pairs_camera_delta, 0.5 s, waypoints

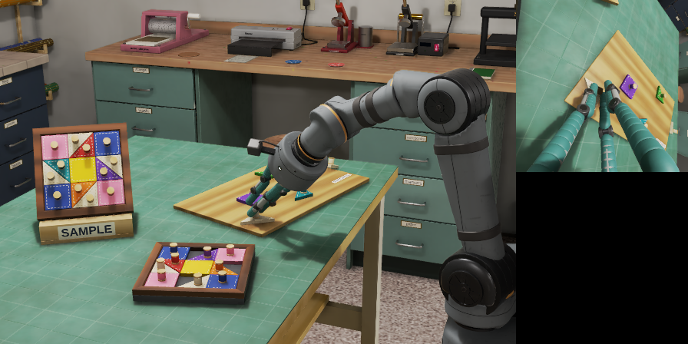R -5 69 1568, -48 53 70, -53 -81 25, 17. Camera 641, -2 -94 -34

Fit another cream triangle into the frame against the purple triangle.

position x=-1 y=-17 z=-8 grip=-17
